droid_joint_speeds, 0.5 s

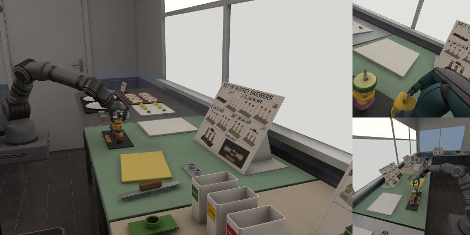R joints 68 39 33 73 24 62 -45, 492 -264 117, -1 42 -91, 100 1 -1, 19, tips 13 16 105, 12 59 105, 6 37 58. Torso joints 487. Base. Camera 296 -1607 473, 32 91 -25, 94 -33 -1

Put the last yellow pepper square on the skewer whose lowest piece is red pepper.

[0.00, 0.00, 0.00, 0.00, 0.00, 0.00, 0.00, 0.64, 0.000, -0.017, 0.000, 0.000, 0.020, 0.000, 0.000, 0.000, 0.004, 0.000, 0.000, 0.000, 0.000]
